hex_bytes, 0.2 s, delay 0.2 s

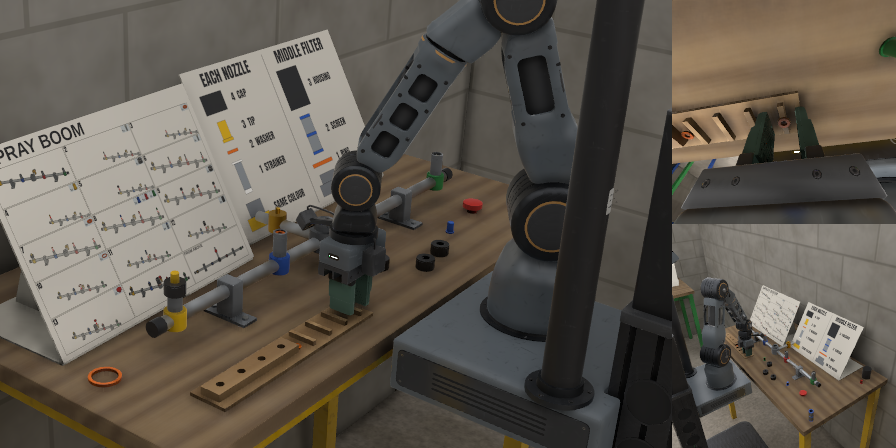R 62 772 1464, 1 100 0, 59 0 81, 29. Base. Camera 798, 2 41 91, 100 -5 0

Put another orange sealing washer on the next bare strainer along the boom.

800800800800800800E5F800800800
